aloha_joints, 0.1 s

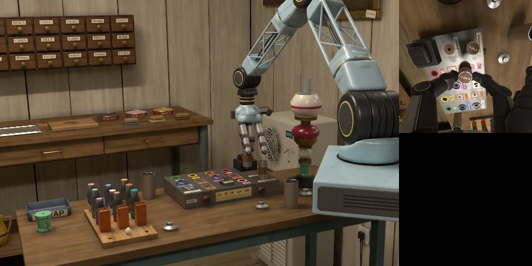R joints 63 44 19 93 -17 47 -157, 520 -553 183, -1 2 -100, -49 87 2, 26, tips 0 -27 174, 30 126 155, 0 23 177, -30 126 156. Torso joints 562. Base. Camera 44 1346 669, 33 -92 -21, -94 -33 -3
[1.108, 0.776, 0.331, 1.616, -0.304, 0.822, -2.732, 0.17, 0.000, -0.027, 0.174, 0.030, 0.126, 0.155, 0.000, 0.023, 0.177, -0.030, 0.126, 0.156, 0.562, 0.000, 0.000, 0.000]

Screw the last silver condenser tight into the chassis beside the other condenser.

[1.175, 0.845, 0.380, 1.509, -0.367, 0.874, -2.847, 0.08, 0.000, 0.014, 0.152, 0.030, 0.126, 0.155, 0.000, -0.037, 0.134, -0.030, 0.126, 0.156, 0.563, 0.000, 0.000, 0.000]
